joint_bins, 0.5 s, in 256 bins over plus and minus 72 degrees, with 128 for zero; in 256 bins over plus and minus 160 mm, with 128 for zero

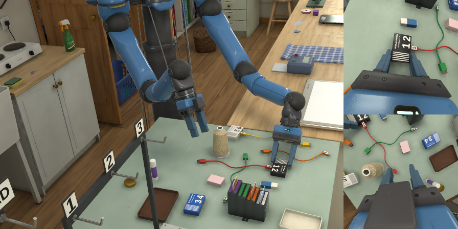R joints -16 46 87 0 -104 -23, 706 -38 150, 45 13 -88, 59 -79 18, 47. L joints 11 48 49 38 -69 126, 804 227 20, 54 -47 -69, -63 -77 3, 50. Torso joints 606. Base. Camera 1882 -352 916, -86 16 -49, 24 97 -9

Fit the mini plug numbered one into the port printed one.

128 128 128 128 128 128 127 128 128 128 128 127 129 179 128 128 128 128
